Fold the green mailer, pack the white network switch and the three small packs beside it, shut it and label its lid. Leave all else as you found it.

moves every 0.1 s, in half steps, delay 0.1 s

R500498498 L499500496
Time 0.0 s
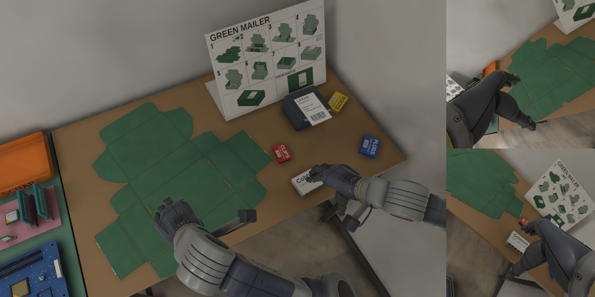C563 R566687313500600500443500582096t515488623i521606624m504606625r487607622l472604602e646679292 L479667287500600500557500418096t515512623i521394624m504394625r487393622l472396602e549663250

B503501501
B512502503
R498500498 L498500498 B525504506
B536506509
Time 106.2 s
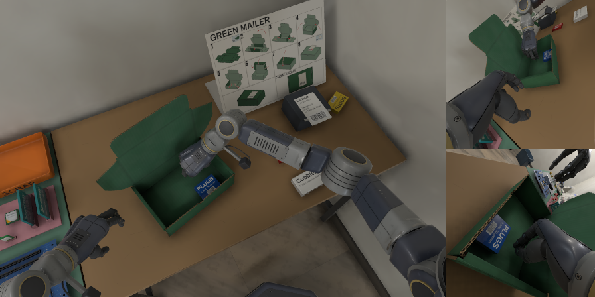C563 R476714342482596521424500435000t514540624i523547625m507550624r490541562l479540556e572664318 L429686287507598518464519409053t515487624i524419625m506419625r490460566l479461560e434656182

R502504500
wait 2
Ri501502500
hold
R504500499
R506500499
hold
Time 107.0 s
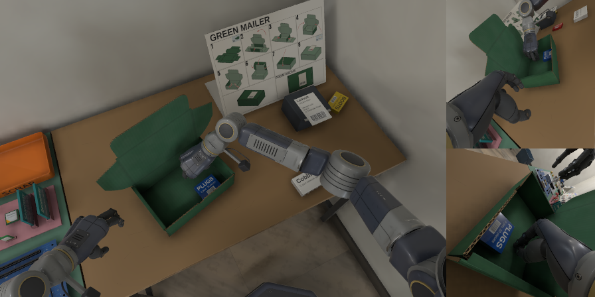C563 R475715342482596521424500435000t514540624i523547625m507550624r490541561l479540555e572664317 L429686286507598518464519409053t515487624i524419625m506419625r490460566l479461560e434656182

hold
R504492499i501504501
R502452500t501500500i502510503m500503501r500500501
R504408501t500485502i503521503m501519503r500500502l500500502
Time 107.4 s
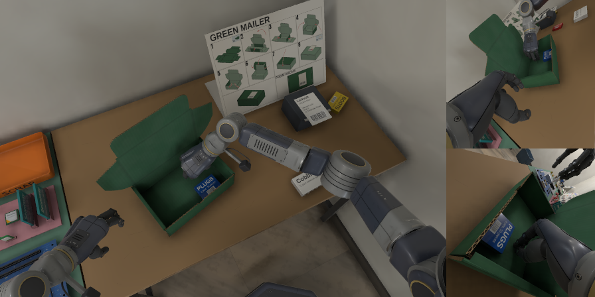C563 R476714342482596521424500435000t514540624i524548625m507550624r490541561l479540555e572663318 L429686287507598518464519409053t515487624i524419625m506419625r490460566l479461560e434656182

R515386501500502500500t500470501i502534501m502532501r500499505e513450526
R532390506498504498500t500468500i501531499m499533500e526452525
R571426516498510498500i499522498r500499503l500500502e555478521
R605466526495516497500t500491499i498509498e586506511
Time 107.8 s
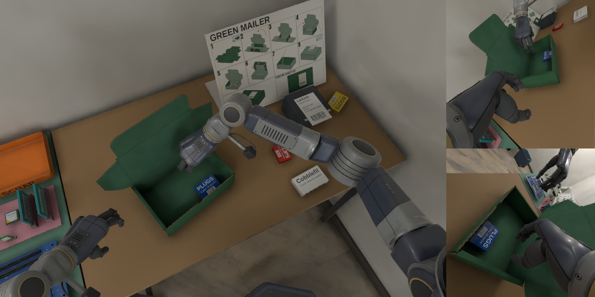C563 R481692343483596521423500437057t515511625i526583627m507583626r490540565l478540557e580655323 L429686286507598518464519409053t515487624i524419625m506419625r490460566l479461560e434656182

R623490532493518497500e598518500
R627500531493518497500l500499501e596522491
R626504529493518495500e593518485
R624506530495518495500e587516478
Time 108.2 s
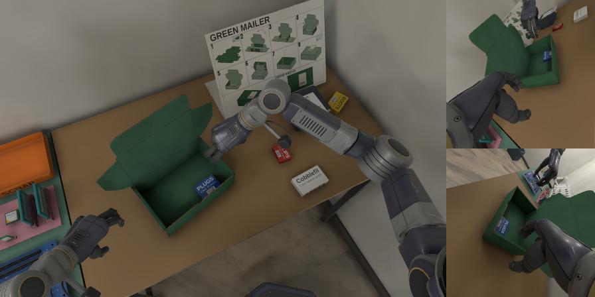C563 R507689349488597519415500448067t514506624i524588625m506588626r490540566l478540559e602660322 L429686287507598518464519409053t515487624i524419625m506419625r490460566l479461560e434656182

R622518530495518497500l501499501e580520471
R619532531493518497500e572526465
R612550528493516497500e560530463
R599566525495514497500e547534460
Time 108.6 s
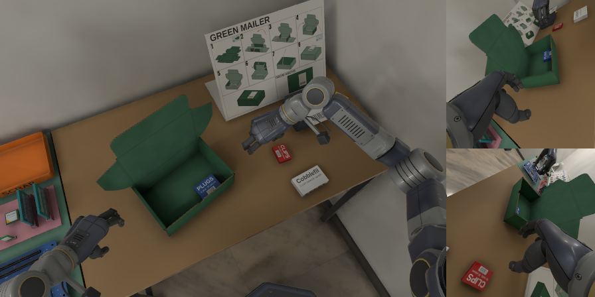C563 R533695356492598516408499460067t514506624i524588625m506588626r490540566l479539560e619665314 L429686286507598518464519409053t515487624i524419625m506419625r490460566l479461560e434656182

R569574517497510496500e528532466
R538570509e511528475
R517544503500502498500e502516487
hold
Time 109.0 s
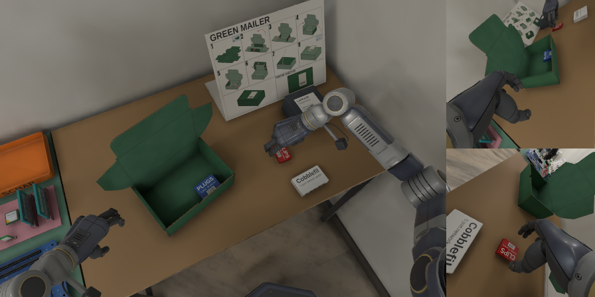C563 R546710359494599515406500465067t514506624i524588625m506588626r490540566l479539560e623671308 L429686287507598518464519409053t515487624i524419625m506419625r490460566l479461560e434656182

R502500498
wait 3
R500498498
R498498498
hold
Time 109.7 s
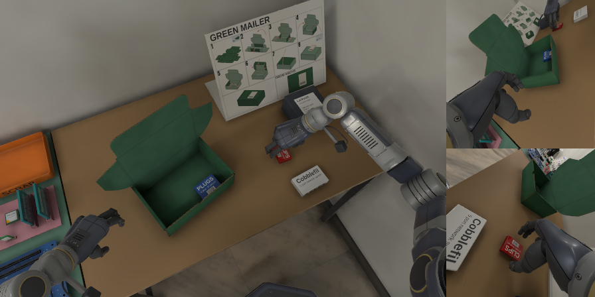C563 R546711359495599515406500466067t514506624i524588625m506588626r490540566l479539560e623671308 L429686287507598518464519409053t515487624i524419625m506419625r490460566l479461560e434656182

hold
hold
R502516498t501505500i500494500m500495499
R502532498
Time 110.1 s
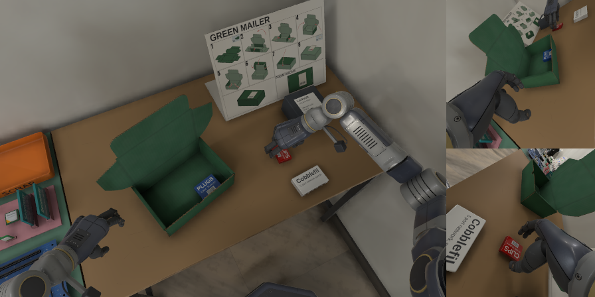C563 R546712359495599515406500466065t515507624i524587625m506587626r490540566l479539560e622672308 L429686287507598518464519409053t515487624i524419625m506419625r490460566l479461560e434656182

R502530498t500505500i500494500m500495500
R500516500t500505500i500495500m500495500
R500506500i500495500m500495500
Rt500504500i500495500m500495500
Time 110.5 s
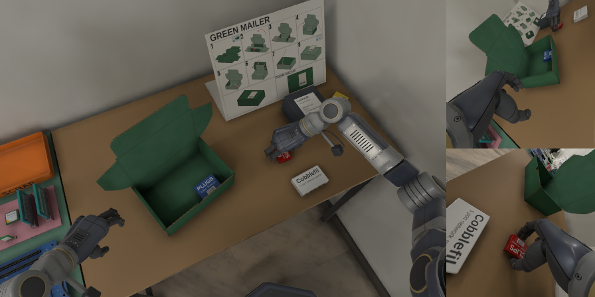C563 R546716359495599515406500466052t515513624i524580625m506580625r490540566l479539560e622674307 L429686287507598518464519409053t515487624i524419625m506419625r490460566l479461560e434656182

Rt500504500i500495500m500495500
Rt500504500i500495500m501495500
Rt500504500i500495500m501495500
Rt500504500i500495500m500495500
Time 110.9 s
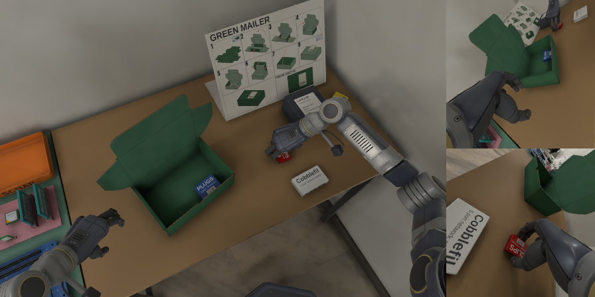C563 R546716359495599515406500466043t515517624i524576625m507574625r490540566l479539560e622674307 L429686287507598518464519409053t515487624i524419625m506419625r490460566l479461560e434656182

Rt500499500i500495500m499500500
Ri500495500m500501500
Rt500501500i499500500m500499500
R504500499t501512498i499496499m500494498r500500499l500501499
R504494499t502522496i499492498m500489497r500500497l500500497
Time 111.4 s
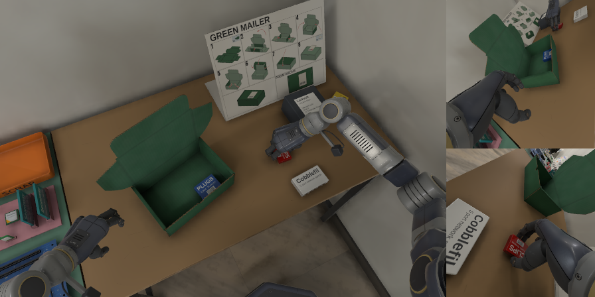C563 R546716359495599515406500466043t515516624i524573625m506573625r490540566l479539560e622674307 L429686286507598518464519409053t515487624i524419625m506419625r490460566l479461560e434656182

R502484500t502527493i499487497m500487496l501500497
R500468498r500500497l501500497
R500458498t501526494i499487497m499487496r500500497l501501497
R502468498m499486496r500500497
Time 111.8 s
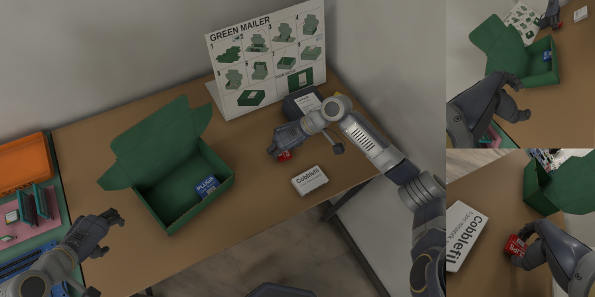C563 R546712359495599515406500466039t516519624i524573625m507573625r490540562l479539556e622672308 L429686287507598518464519409053t515487624i524419625m506419625r490460566l479461560e434656182

Rr500500497l500500498
Rr500500497l500500498
hold
R497492496r500501498l500501498
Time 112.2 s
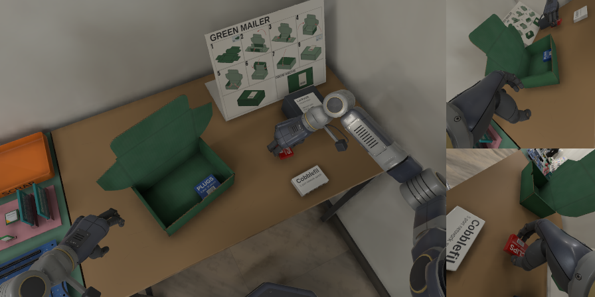C563 R546709359495599515406500466039t515519624i524572625m506572625r490540559l479540553e622671308 L429686287507598518464519409053t515487624i524419625m506419625r490460566l479461560e434656182

R478458492500496500500e494476520
R454422487500492500500e481458539
R424418479500488500500r499501499l500501499e459454547
R398434472500486500500e436460548
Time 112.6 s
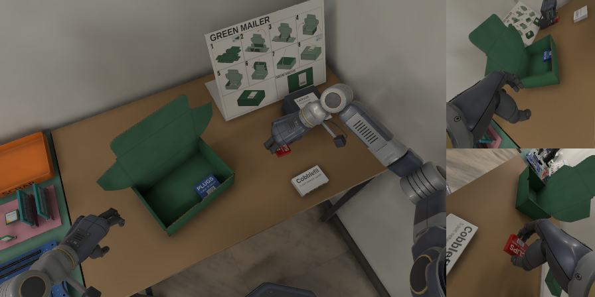C563 R539698358494599515407500462039t515519624i524572625m506572625r491541557l479541552e618664315 L429686287507598518464519409053t515487624i524419625m506419625r490460566l479461560e434656182

R386456470500484500500e419466543
R381472469500482500500t502526493r500502499e408470537
R379484467500482502500e402474528
R377492468500482502500e398476519
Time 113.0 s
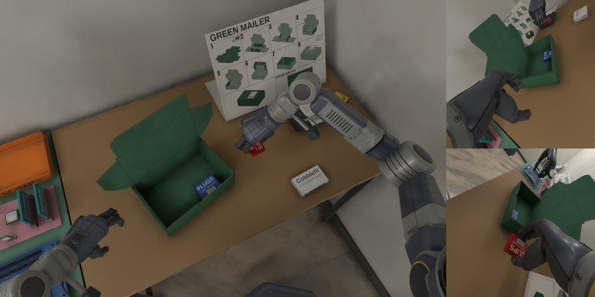C563 R514690351493599514413501450039t515519624i524572625m506572625r490542556l478542551e599657323 L429686287507598518464519409053t515487624i524419625m506419625r490460566l479461560e434656182

R379498467500482502500e390476510
R379502467500482502500e386474501
R385516468500484502500
R398538472502486500500
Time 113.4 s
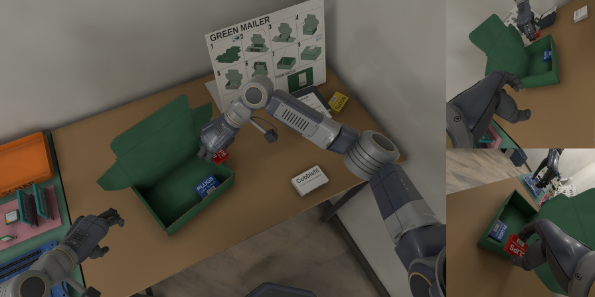C563 R487690345491599512421500439038t515519624i524572625m506572625r490543556l478542551e575652323 L429686287507598518464519409053t515487624i524419625m506419625r490460566l479461560e434656182

R440572484502490502500
R482598493
R506592501
R506566501e493522487
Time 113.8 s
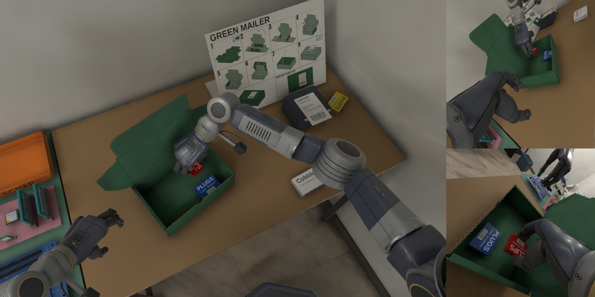C563 R475707342490599512424500435038t515519624i524572625m506572625r490543556l478542551e565658318 L429686286507598518464519409053t515487624i524419625m506419625r490460566l479461560e434656182

R504542499e493508493
R504526499
R504512499
hold
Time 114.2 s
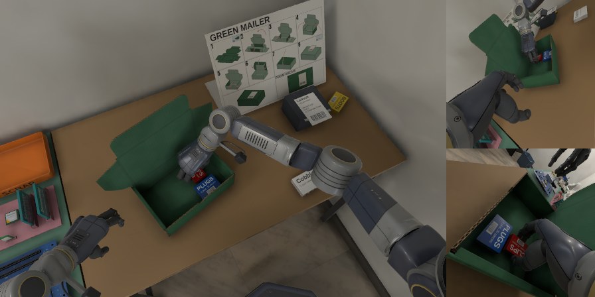C563 R475715342490599512424500435038t515519624i524572625m506572625r490543556l478542551e565660317 L429686286507598518464519409053t515487624i524419625m506419625r490460566l479461560e434656182

hold
Rt501513498i499494499m500493498
Rt500499500i500499500m500499500
Rt500499500i500502500m500501500
Rt500498500i500503500m500503500
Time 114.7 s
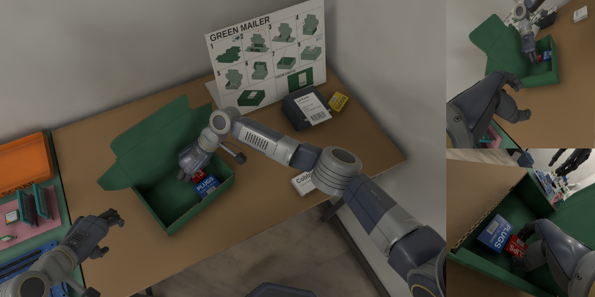C563 R475715342489599512424500435042t515516624i524573625m506573625r490543556l478542551e565660317 L429686286507598518464519409053t515487624i524419625m506419625r490460566l479461560e434656182

Rt500498500i500505500m500504500
Rt500494500i500509500m500509500r500499502l500499501
Rt500486500i500520500m500516500r500497503l500499504
Rt500483500i500528499m500518500r500498506l500499503
Rt500488500i500526498r500499504l501499506
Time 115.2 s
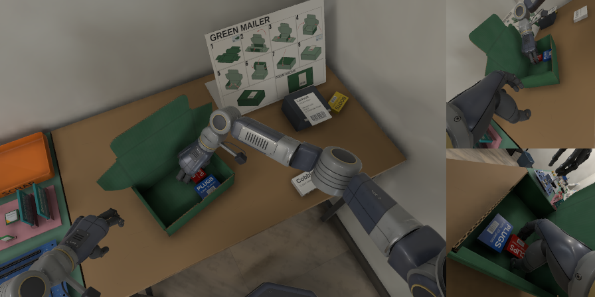C563 R476715342489599512424500435065t515507625i524586625m507586626r490541558l478540553e565660317 L429686286507598518464519409053t515487624i524419625m506419625r490460566l479461560e434656182

Ri499514498l501499504
Ri500497501r500500502l501499504
Ri500491502r500500502l500500502
R502496500r500500502
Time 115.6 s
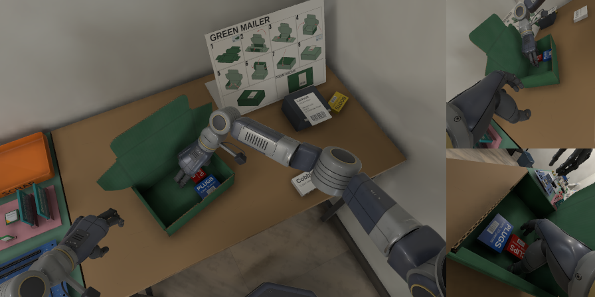C563 R476716342490599512424500435086t515498624i524602624m507595626r490540563l479539558e565660317 L429686286507598518464519409053t515487624i524419625m506419625r490460566l479461560e434656182

R502492500i500496501r500500502l500500501
R502486498r500500502
R504478499i500499500r500500502
R496462493
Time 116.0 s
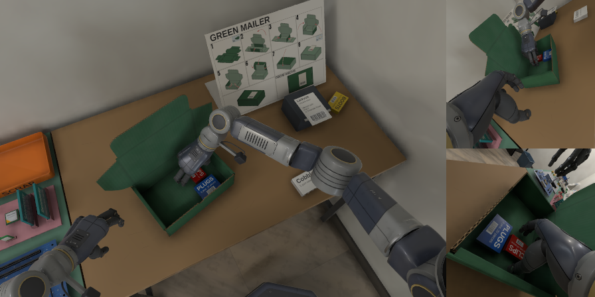C563 R475714342490599512424500435083t515498624i524596626m507595626r490540565l479539560e565659318 L429686286507598518464519409053t515487624i524419625m506419625r490460566l479461560e434656182

R484438483
R485416478500502500500
R501400485500508500500
R531416494500520500500e548478525
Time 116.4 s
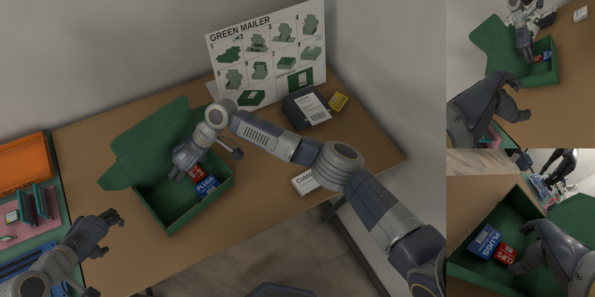C563 R473699339490599513423500436083t515498624i524596625m507595626r490540566l479539560e566654320 L429686286507598518464519409053t515487624i524419625m506419625r490460566l479461560e434656182

R566452495500536500500
R591480496498546500500
R605490495498554500500
R613496493498562500500
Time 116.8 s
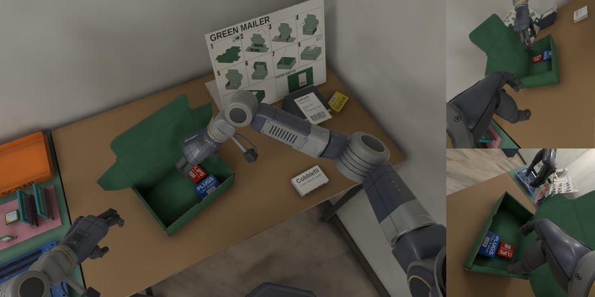C563 R488690338494599515408500460083t515498624i524596625m507595626r490540566l479539560e589657324 L429686287507598518464519409053t515487624i524419625m506419625r490460566l479461560e434656182

R619498492498566500500e622524479
R619500492498566500500e612518471
R619500492500564498500
R619500492500564498500
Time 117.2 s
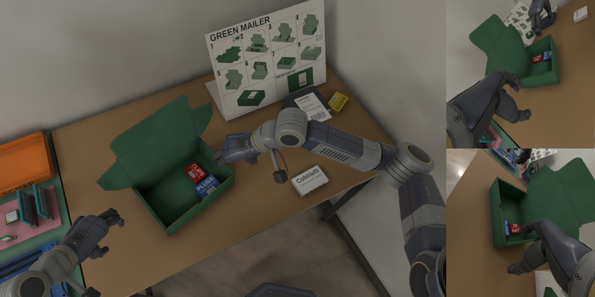C563 R513689337500599516400499508083t515498624i524596625m507595626r490540566l479539560e615663317 L429686286507598518464519409053t515487624i524419625m506419625r490460566l479461560e434656182

R619504494498566498500
R620510496498566498500
R618520496500564498500e566530433
R615530495500562498500e559532427
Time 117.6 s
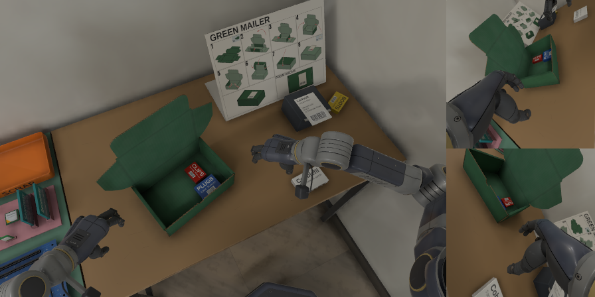C563 R539691336507599514416499554083t515498624i524596625m507595626r490540566l479539560e632670303 L429686287507598518464519409053t515487624i524419625m506419625r490460566l479461560e434656182

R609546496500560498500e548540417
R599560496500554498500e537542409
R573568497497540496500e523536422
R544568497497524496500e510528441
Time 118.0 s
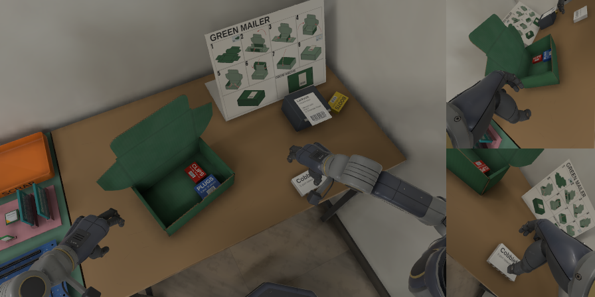C563 R562701335512599509446499584083t515498624i524596625m507595626r490540566l479539560e641678284 L429686287507598518464519409053t515487624i524419625m506419625r490460566l479461560e434656182

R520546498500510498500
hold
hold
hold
